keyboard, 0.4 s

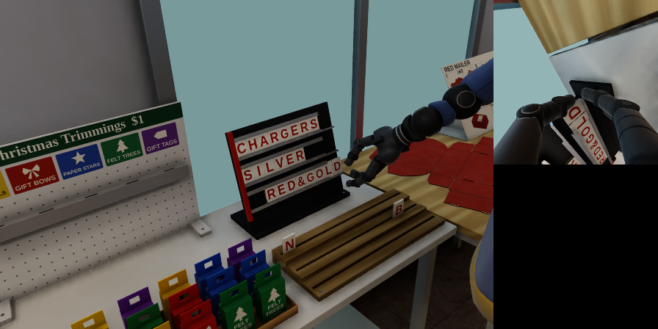R 276 547 1074, -60 65 46, 1 59 -81, 30, tips 0 -12 177, 15 19 178, -15 62 178. Camera 627, -4 43 90, 100 9 0

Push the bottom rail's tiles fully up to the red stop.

> a4 s2
